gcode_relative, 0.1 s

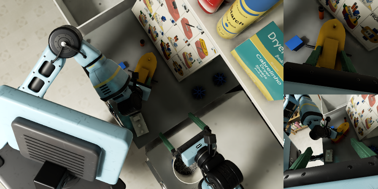R 458 -144 317, 5 80 -60, 97 -18 -17, 110. L 512 80 66, 58 28 -76, 44 -90 0, 54. Base. Camera 405 -33 1069, 5 6 -100, 73 -69 0

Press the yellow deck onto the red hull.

T2 G91 G1 X-4.2 Y-3.0 Z7.0 A0.0 B0.0 C0.0 S53.8
